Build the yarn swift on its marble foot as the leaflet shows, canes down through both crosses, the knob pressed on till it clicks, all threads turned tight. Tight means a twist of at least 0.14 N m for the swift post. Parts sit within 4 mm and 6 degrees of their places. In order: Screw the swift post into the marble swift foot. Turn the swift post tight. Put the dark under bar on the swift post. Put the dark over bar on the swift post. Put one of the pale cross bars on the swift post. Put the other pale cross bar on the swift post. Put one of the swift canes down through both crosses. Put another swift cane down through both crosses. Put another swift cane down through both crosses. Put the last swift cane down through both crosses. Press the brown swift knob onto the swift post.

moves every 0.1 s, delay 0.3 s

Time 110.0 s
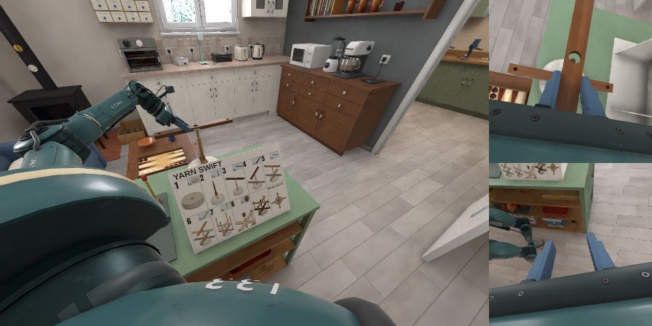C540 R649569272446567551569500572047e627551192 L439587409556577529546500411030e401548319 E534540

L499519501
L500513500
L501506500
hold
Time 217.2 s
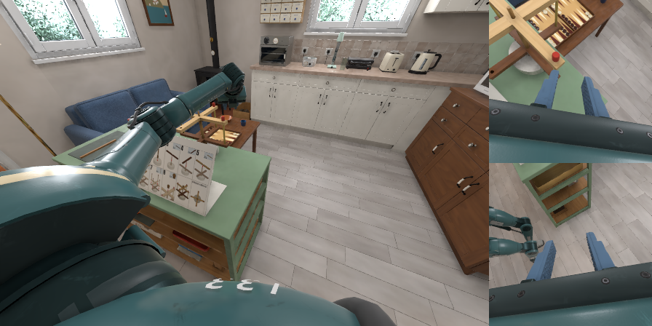C540 R649569272446567551569500572047e628551191 L484571433487572568598499520036e444547339 E534540

B497534500
B496535500
B496537500
B496538500
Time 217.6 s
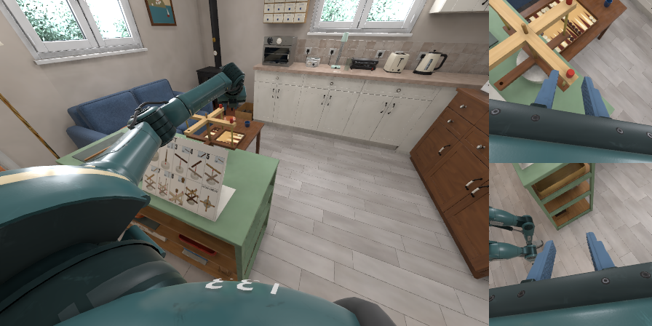C540 R649569272446567551569500572047e629551191 L484571433487572568598499520036e445547339 E534540

B496539499
B496540499
B496540500
B496540500
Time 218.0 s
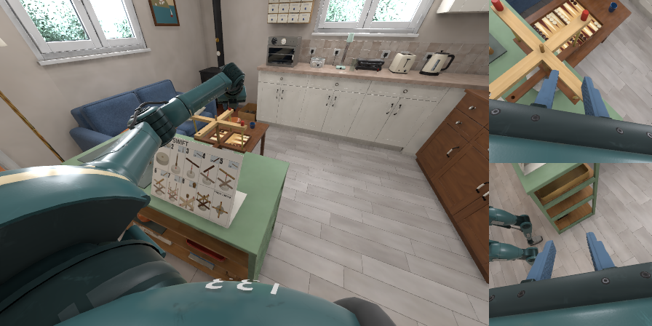C540 R649569272446567551569500572047e629551191 L484571433487572568598499520036e445547339 E534540

B496540500
B496540500
B496541500
B496541499
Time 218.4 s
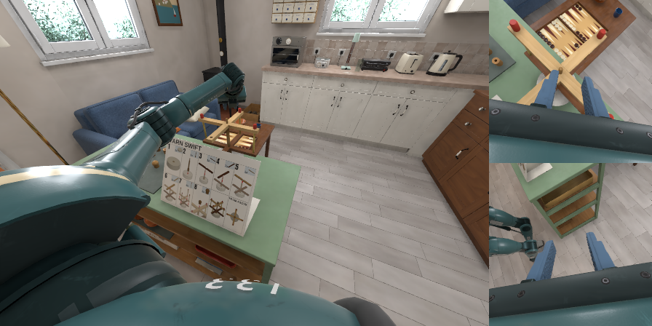C540 R649569272446567551569500572047e627551192 L484571433487572568598499520036e443547340 E534540

B496539499
B496538500
L501499500 B497538500
B497537500
